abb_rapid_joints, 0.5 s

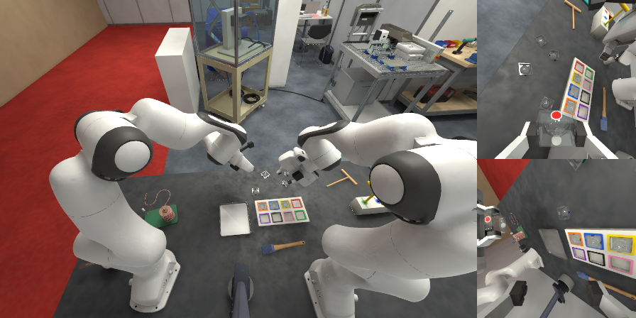R joints -28 -5 38 149 60 59 -27, 432 -190 1012, -17 69 -70, -21 -72 -66, 70. L joints 2 15 35 131 71 31 -80, 491 -13 1007, -4 -70 -71, -78 -42 46, 39. Camera -82 4 1730, 65 4 -76, 6 -100 0
T_ROB_R: MoveAbsJ [-28.3,-5.0,37.7,149.4,60.2,59.1,-27.0], vmax, fine, tool0;
T_ROB_R: g_MoveTo 70.0;
T_ROB_L: MoveAbsJ [1.8,14.7,34.9,131.3,71.4,30.6,-80.2], vmax, fine, tool0;
T_ROB_L: g_MoveTo 39.3;

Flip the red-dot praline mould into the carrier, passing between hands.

T_ROB_R: MoveAbsJ [-29.0,-3.5,33.2,144.8,74.5,74.8,-28.5], vmax, fine, tool0;
T_ROB_L: MoveAbsJ [-2.8,10.8,39.7,130.6,98.1,42.7,-104.5], vmax, fine, tool0;
T_ROB_L: g_MoveTo 1.0;
